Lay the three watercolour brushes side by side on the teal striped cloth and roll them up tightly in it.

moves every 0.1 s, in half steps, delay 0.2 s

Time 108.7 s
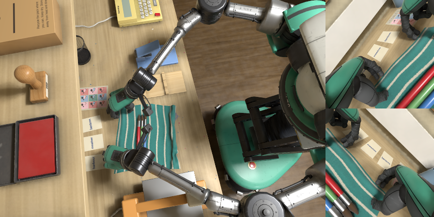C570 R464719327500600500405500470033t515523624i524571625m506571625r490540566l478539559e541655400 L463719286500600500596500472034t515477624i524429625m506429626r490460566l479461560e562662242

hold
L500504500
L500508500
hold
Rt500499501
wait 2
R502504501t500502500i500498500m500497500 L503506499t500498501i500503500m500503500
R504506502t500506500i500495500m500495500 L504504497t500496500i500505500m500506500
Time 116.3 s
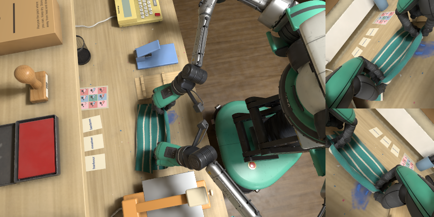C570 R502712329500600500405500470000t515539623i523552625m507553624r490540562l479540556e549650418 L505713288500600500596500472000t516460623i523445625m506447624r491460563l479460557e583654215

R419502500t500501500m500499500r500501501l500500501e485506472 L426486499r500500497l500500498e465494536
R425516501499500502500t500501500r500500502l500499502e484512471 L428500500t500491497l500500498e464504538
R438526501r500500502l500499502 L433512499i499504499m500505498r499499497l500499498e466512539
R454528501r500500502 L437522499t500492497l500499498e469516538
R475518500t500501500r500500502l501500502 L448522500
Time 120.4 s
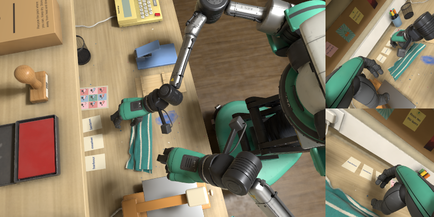C570 R469703309466593487407465494034t515523625i524571625m506571625r490540566l479540559e540652395 L519659272499600500596501472050t515486624i524420625m506420625r490459566l479461559e599639208

R488506458490514519500 L563462501e530490491
R489506460490514519500 L527486501
R492506476493508512500
R496502491497504505500 L497500501
L499498502
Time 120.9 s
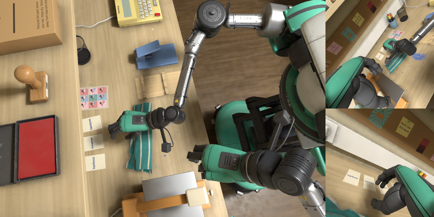C570 R466704299451586485413451507034t515523625i524571625m506571625r490540566l479540559e539656385 L532651272500600500596500472060t515491624i524416625m506416625r490459566l479461559e606637205

R502498501
hold
hold
Rt505502500i500504501m500501500
Rt528514498i501519500m500512503r500499507l500499501
Rt548535486i503548491m500542501r498507532l499500516
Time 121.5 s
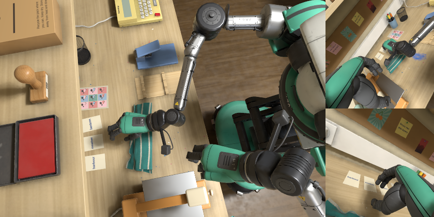C570 R466705299450585484414450508034t515523625i524571625m506571625r490540566l479540559e539657384 L532651272500600500596500472060t515491624i524416625m506416625r490459566l479461559e605637205

Rt548553469i502558479m499563490r494547553l493521540
Rt522562456i502549474m498560480r491592534l483565537
Rt495551461i500527480m498541476r491592504l481578512
Rt487530477r499557482
Rt489513491i500505495m500510491
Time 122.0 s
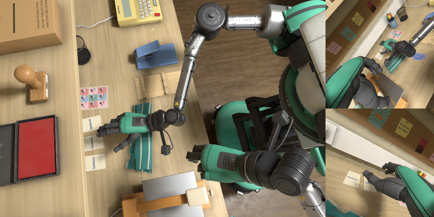C570 R466704299450585484414450508044t572573598i526631609m505632619r484582621l473559600e539657384 L532651272500600500596500472060t515491624i524416625m506416625r490459566l479461559e605637205

Rt494504498m500504496r502508492l500508493
R500518500r500507493l500505495
R501550503r500505495l500505496
R501580503l500503497
R501588503e501542489
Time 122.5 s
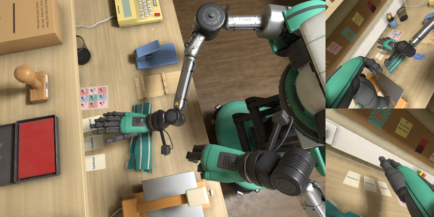C570 R465707299450585484414450508030t556604575i527644597m504653602r482644599l460621587e539659383 L532651272500600500596500472060t515491624i524416625m506416625r490459566l479461559e605637205

R500586504e503540486
R502580505e503538486
R503566504
R502548501
R500528500
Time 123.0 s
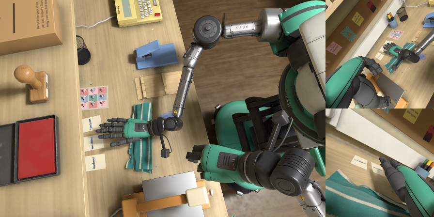C570 R465726300450585484414450508030t556604575i527644597m504653602r482645598l460623585e540667381 L532651272500600500596500472060t515491624i524416625m506416625r490459566l479461559e605637205

hold
hold
hold
hold
hold
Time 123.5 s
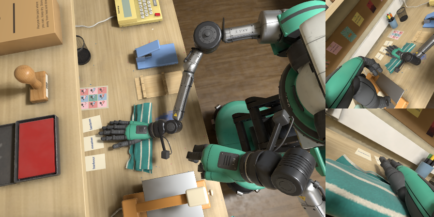C570 R466733300450585484413451508030t556604575i527644597m504653602r482645598l460623585e540671379 L532651272500600500596500472060t515491624i524416625m506416625r490459566l479461559e605637205

R500504500501500503500
R506504501
R524504501t499501500
R543504500
R556506500e500498513
